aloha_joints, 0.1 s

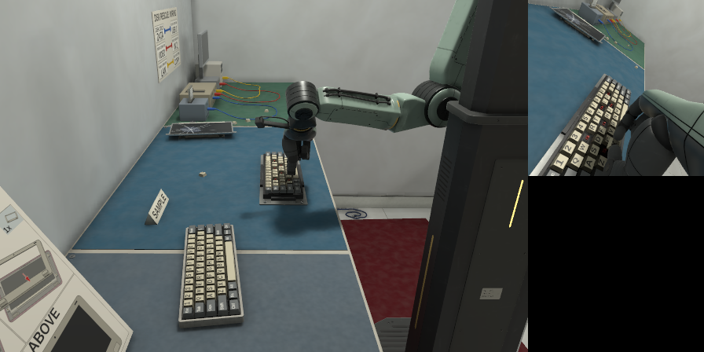R joints -102 9 92 -38 -109 98, 116 441 47, 1 1 -100, 100 -10 1, 3, tips 22 39 129, 24 69 132, 8 54 76, -13 52 67. Torso joints 780. Base. Camera -941 527 505, 91 -1 -41, -1 -100 0
[-1.777, 0.152, 1.603, -0.660, -1.895, 1.702, 0.03, 0.022, 0.039, 0.129, 0.024, 0.069, 0.132, 0.008, 0.054, 0.076, -0.013, 0.052, 0.067, 0.780, 0.000, 0.000, 0.000]

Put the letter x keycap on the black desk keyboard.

[-1.775, 0.155, 1.601, -0.654, -1.900, 1.699, 0.00, 0.024, 0.045, 0.126, 0.025, 0.063, 0.129, 0.008, 0.054, 0.076, -0.013, 0.052, 0.067, 0.780, 0.000, 0.000, 0.000]
